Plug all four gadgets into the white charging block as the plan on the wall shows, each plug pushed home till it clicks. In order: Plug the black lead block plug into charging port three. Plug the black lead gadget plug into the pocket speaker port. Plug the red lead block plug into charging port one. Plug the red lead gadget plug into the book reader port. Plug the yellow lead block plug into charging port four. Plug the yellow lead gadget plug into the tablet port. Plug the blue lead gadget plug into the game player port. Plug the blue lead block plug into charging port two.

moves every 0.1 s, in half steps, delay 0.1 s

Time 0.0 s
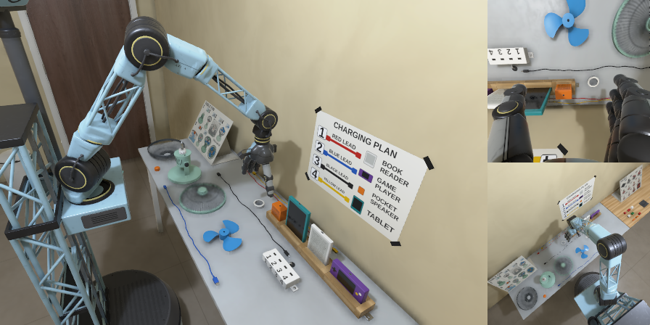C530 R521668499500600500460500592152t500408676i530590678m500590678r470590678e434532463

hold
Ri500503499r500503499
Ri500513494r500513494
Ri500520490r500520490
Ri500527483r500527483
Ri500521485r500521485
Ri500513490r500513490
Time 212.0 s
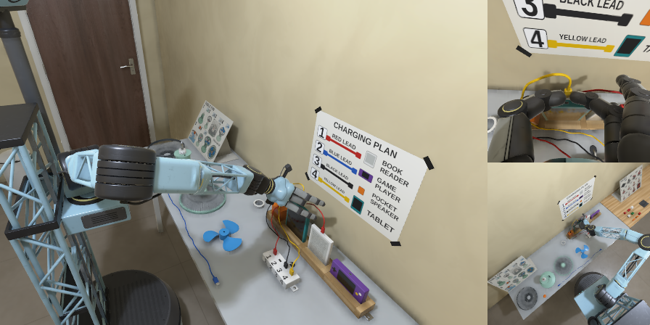C530 R560676479577553536545495411005t500483658i530594676m500512662r470594676e439582381

R491510498
R494506499498498502500
R500506498
R502506500
R500506502
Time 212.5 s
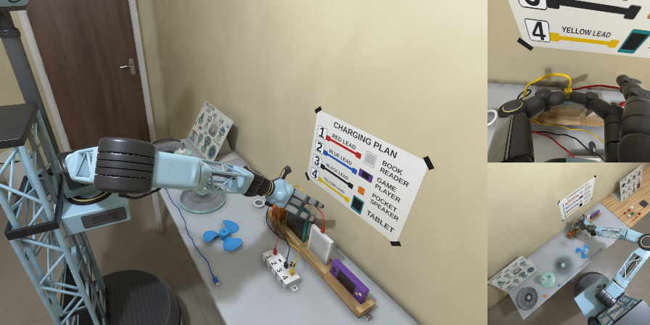C530 R559678479575555536547494412005t500483658i530594676m500512662r470594676e439581382

R500506500
R500504500
R502504500
R502504500
R500506500
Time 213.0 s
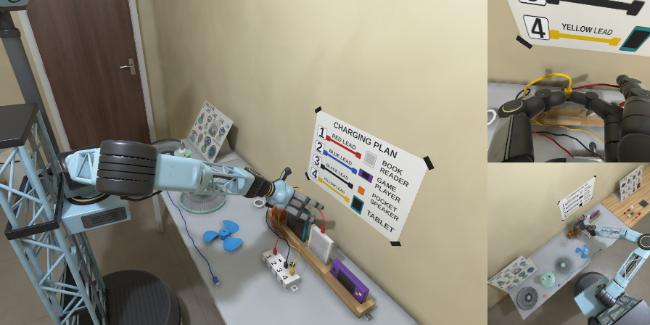C530 R560679479575555536547494412005t500483658i530594676m500512662r470594676e439582382

R500508500t500511493m500482489
R500510500t500512493m500479487
Rt500513492m500476484
Rt500513493m500472479
Rt500512495m500469476
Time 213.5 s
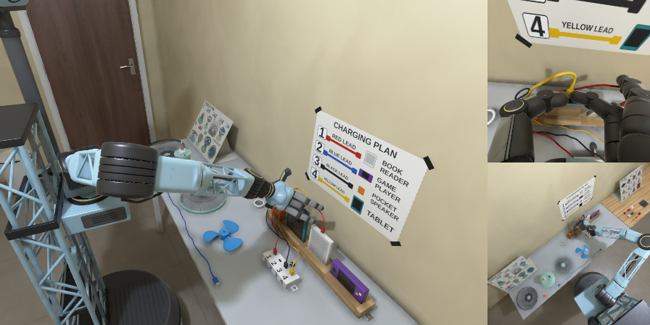C530 R560680479575556536547494412000t500492650i530594676m500509663r470594676e440583381

Rt500508499m500471476
Rt500505502i500499501m500475481r500499501
Rt500502504i500495502m500480485r500495502
Rt500511503m500482486
Rt500509508m500481486
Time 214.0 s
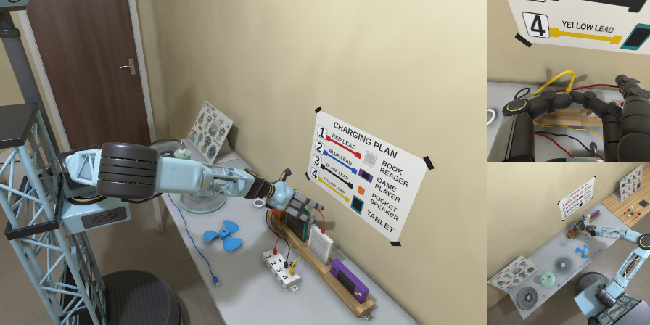C530 R560680479575556536547494412000t500494651i530591678m500511665r470591678e440583381

Rt500490513
Rt500475515
Rt500476512
Rt500477508
Rt500481504
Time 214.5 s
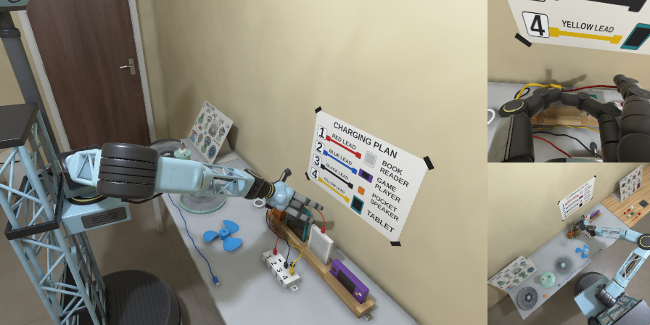C530 R560680479575556536547494412000t500471669i530590678m500492651r470590678e440583381

hold
Rt500488500
Rt500490497
Rt500491497
Rt500493497
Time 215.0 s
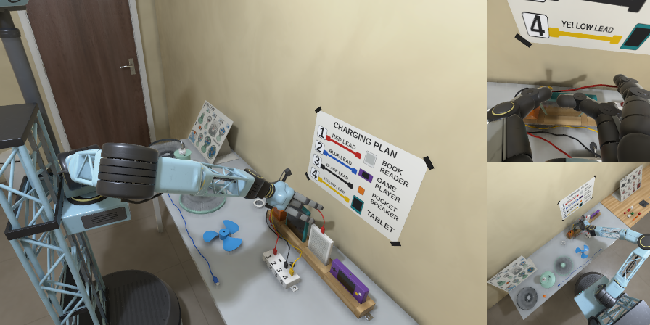C530 R560680479575556536547494412013t500455668i530590678m500491650r470590678e440583381

Rt500494498
hold
hold
hold
hold
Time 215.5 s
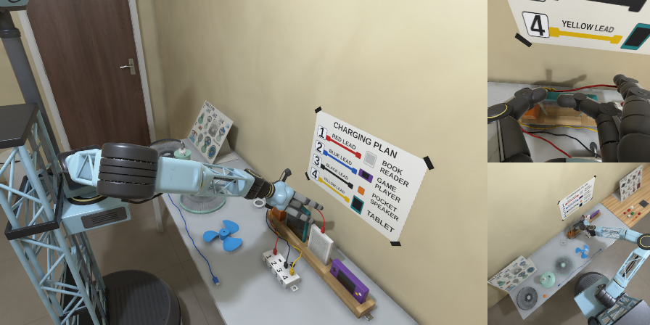C530 R560680479575556536547494412018t500449666i530590678m500491650r470590678e440583381

hold
hold
R498478502499500504500t500526492i500528485m500531509r500527485e496466519
R497462503495500507500t500522492m500530509e491424545
R495466507494500511500t500513494i500520488m500533507e493404565
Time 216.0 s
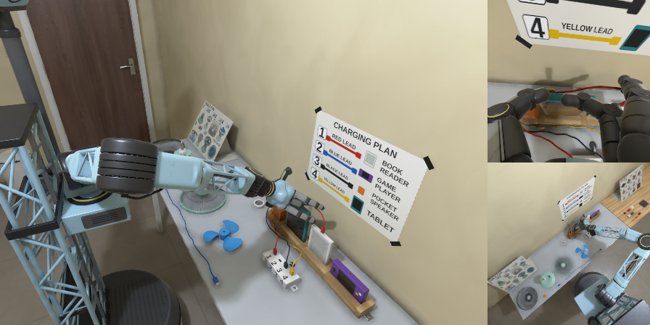C530 R559676479574558535547494412023t500465661i530611668m500512658r470610668e439576385

R501482512495500515500t500502497i500513490r500513490e503406583
R504490511494500518500i500509492r500510492e507404603
R504488511493500516500e506404615
R500494510495498513500i500502498e505420609
R501500506494498511500i500503497e506438597
